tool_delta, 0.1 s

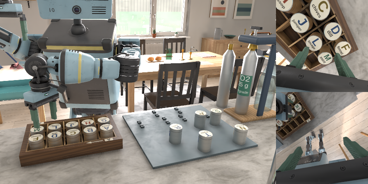R -496 115 896, 0 100 0, -100 0 3, 110. L -334 394 741, 0 100 0, -46 0 -89, 68. Base. Camera 505, 0 35 94, 100 -1 0

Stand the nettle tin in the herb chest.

R500499500500500500500 L545474500500500502500 B500500500
